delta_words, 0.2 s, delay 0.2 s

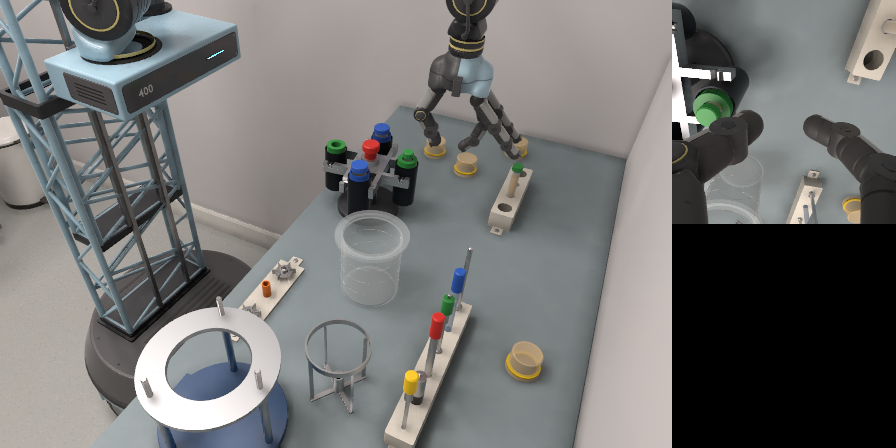R 225 541 893, -1 100 0, 95 1 -31, 33, tips 0 -30 176, 30 120 161, 0 27 178, -30 122 159. Base. Camera 746, 0 65 76, 100 0 0

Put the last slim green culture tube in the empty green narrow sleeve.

R right 107 down 11 away 21 ccw 8t500501499i500505495m500500499r500504496 B500500500
